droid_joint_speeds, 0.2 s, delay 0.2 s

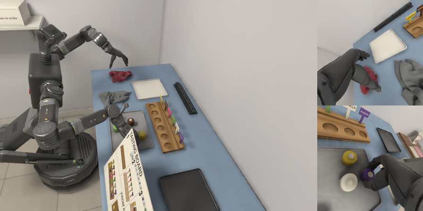R joints 69 99 -56 114 60 -76 72, 417 -560 858, 0 0 -100, 62 -79 0, 38, tips 15 19 125, 24 72 126, 6 72 126, -10 40 66, -21 40 59. L joints 122 17 -79 99 76 -98 80, 504 -9 1021, 0 0 -100, -100 0 0, 96, tips 15 12 123, 21 -106 124, 4 -106 125, -13 -107 122, -28 -104 102. Torso joints 159. Base. Camera 209 -1259 1770, 34 67 -66, 91 -40 7

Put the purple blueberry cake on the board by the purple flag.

[0.00, 0.00, 0.00, 0.00, 0.00, 0.00, 0.00, 0.78, 0.004, 0.051, -0.011, -0.004, -0.021, 0.000, 0.000, -0.023, -0.006, -0.001, 0.000, -0.012, -0.001, 0.000, -0.010, 0.00, 0.00, 0.00, 0.00, 0.00, 0.00, 0.00, 0.00, 0.000, 0.000, 0.000, 0.000, 0.000, 0.000, 0.000, 0.000, 0.000, 0.000, 0.000, 0.000, 0.000, 0.000, 0.000, 0.000, 0.000, 0.000, 0.00]
